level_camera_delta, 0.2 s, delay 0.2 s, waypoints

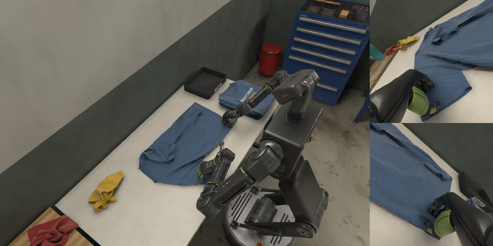R 220 1278 1173, 0 100 0, -80 0 60, 22, tips 15 29 124, 21 66 125, 4 66 125, -12 62 122, -28 65 109. L 54 1278 792, 0 100 0, 100 0 0, 35, tips 15 -21 125, 21 -72 126, 4 -72 125, -12 -71 122, -28 -73 109. Base. Camera 1294, -4 73 69, 100 6 0

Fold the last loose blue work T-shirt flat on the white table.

R499502501500500500503t500497500i500500500m500500500r500504500l501503500 L499502500500500500488t501489498i500506498m499503500r500506500l500506500 B499500500
